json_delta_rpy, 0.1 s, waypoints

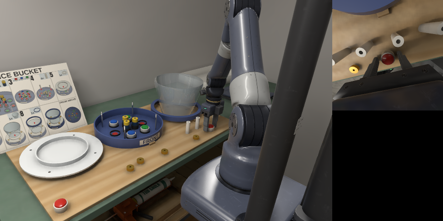R 378 -270 31, 0 0 -100, 1 -100 0, 54. Base. Camera -206 607 583, 64 -64 -42, -69 -72 4

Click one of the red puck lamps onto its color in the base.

{"arm": {"position": {"x": 0.0, "y": -0.2, "z": 0.8}, "rotation": {"roll": 0.3, "pitch": -0.1, "yaw": 0.0}, "grip": 0.01}, "base": {"forward": 0.6, "left": -0.7, "turn_left": 0.0}}
